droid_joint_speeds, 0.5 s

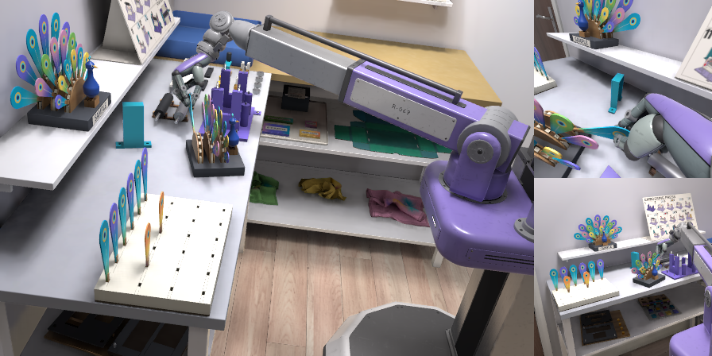R joints 27 96 267 43 -87 -32, 780 -195 70, -19 46 -87, 95 30 -5, 0, tips 15 40 121, 24 52 120, 6 53 122, -8 28 65, -17 31 57. Torso joints 493. Base. Camera 535 1206 698, 1 -86 -51, -99 -7 11

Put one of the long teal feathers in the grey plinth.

[-0.02, -0.01, -0.014, -0.02, 0.02, 0.03, 1.00, 0.000, 0.000, 0.000, 0.000, 0.000, 0.000, 0.000, 0.000, 0.000, 0.000, 0.000, 0.000, 0.000, 0.000, 0.000, 0.000, 0.000, 0.000, 0.000]
